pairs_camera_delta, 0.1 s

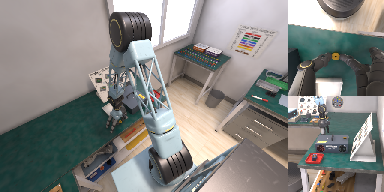R -202 213 951, -4 72 70, -69 48 -54, 21, tips 0 -24 175, 30 106 170, 0 20 177, -30 106 170. Camera 862, 0 -69 -73

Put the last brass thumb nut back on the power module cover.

position x=+0 y=-8 z=-9 rotation rx=+0.0 ry=-0.2 rz=-0.2 grip=-15 thumb thumb_x=+0 thumb_y=+8 thumb_z=-3 index index_x=+0 index_y=-8 index_z=+5 middle middle_x=+0 middle_y=-12 middle_z=-4 ring ring_x=+0 ring_y=-8 ring_z=+5
